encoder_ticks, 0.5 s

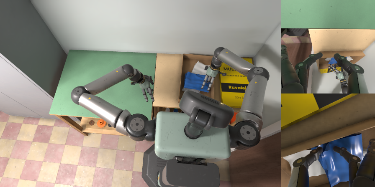R joints 89 25 -114 66 -69 12 -29, 613 -219 839, -7 3 -100, -95 31 7, 27, tips 0 -24 145, 23 102 129, 0 21 147, -23 103 129. L joints 90 70 -94 128 -61 3 -34, 450 203 972, 16 -42 -89, 98 0 18, 30, tips 0 25 145, 23 -102 129, 0 -23 147, -23 -102 129. Torso joints 755. Base. Camera -157 145 2150, 42 10 -90, 10 -99 -6
3063,2336,752,2804,1264,2189,1718,27,0,-24,145,23,102,129,0,21,147,-23,103,129,3073,2847,980,3507,1359,2077,1659,30,0,25,145,23,-102,129,0,-23,147,-23,-102,129,755,0,0,2048

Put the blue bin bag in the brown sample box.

3054,2339,752,2817,1278,2164,1729,26,0,-23,145,23,103,130,0,20,147,-23,103,129,3073,2847,980,3507,1359,2077,1659,30,0,25,145,23,-103,129,0,-23,147,-23,-102,129,755,0,0,2048
